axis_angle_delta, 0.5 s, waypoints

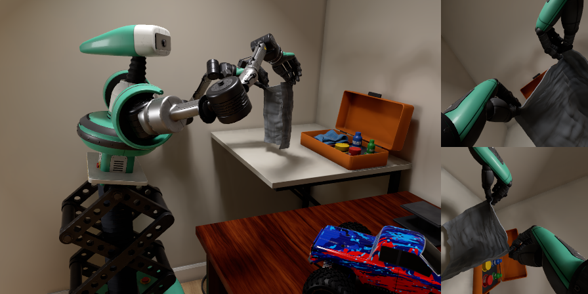R 603 -133 315, 57 -6 -82, 53 80 30, 0, tips 16 47 124, 21 60 125, 4 47 126, -12 47 122, -27 49 109. L 590 41 280, 70 -9 -71, -70 9 -71, 0, tips 14 -39 126, 21 -51 126, 4 -52 126, -13 -47 122, -27 -49 109. Base. Camera -102 -1298 498, 33 89 -31, 94 -35 1

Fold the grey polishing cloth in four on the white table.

right position: 0.0 0.0 0.0; gripper: 0.0; thumb: -0.1 0.8 -0.3; index: 0.0 -0.4 -0.1; middle: 0.0 -0.4 -0.2; ring: 0.0 0.0 0.0; little: 0.0 0.0 0.0
left position: 0.0 0.0 0.0; thumb: 0.3 -1.5 -0.5; index: 0.0 0.8 -0.3; middle: 0.1 0.4 -0.2; ring: 0.0 -0.1 0.0; little: 0.0 0.0 0.0
base: 0.0 0.0 0.0
